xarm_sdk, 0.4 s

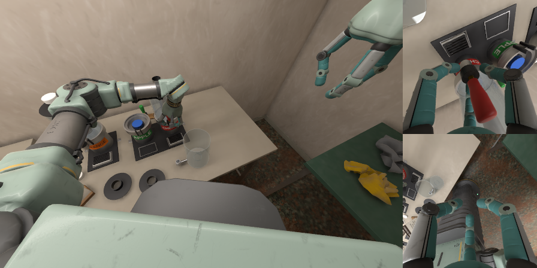R 383 -253 1352, 0 0 -100, -82 -58 0, 32, tips 0 -24 147, 21 12 146, -21 12 146. L 543 213 1003, 11 31 -95, -65 74 17, 43, tips 0 29 146, 25 -15 146, -25 -15 146. Base. Camera 100 6 1527, 58 6 -81, 10 -100 0
right.set_servo_cartesian([382.9, -253.0, 1352.4, -179.9, 0.1, -54.6])
right.set_gripper_position(191)
right.move_thumb(0.0, -24.5, 146.7)
right.move_index(20.5, 11.9, 146.4)
right.move_middle(-20.6, 11.9, 146.3)
left.set_servo_cartesian([542.7, 212.7, 1003.4, 169.9, 16.2, -141.6])
left.set_gripper_position(256)
left.move_thumb(0.0, 29.2, 146.3)
left.move_index(25.5, -14.9, 146.5)
left.move_middle(-25.4, -14.6, 146.4)
base.move(0.0, 0.0, 0.0)

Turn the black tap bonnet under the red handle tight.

right.set_servo_cartesian([382.6, -252.7, 1352.7, -179.9, 0.1, -54.6])
right.move_index(20.8, 12.0, 146.5)
right.move_middle(-20.0, 12.8, 145.8)
left.set_servo_cartesian([543.8, 212.4, 1003.8, 170.2, 16.6, -142.1])
left.set_gripper_position(206)
left.move_thumb(0.0, 25.3, 146.2)
left.move_index(21.7, -13.0, 146.4)
left.move_middle(-21.4, -12.7, 146.4)
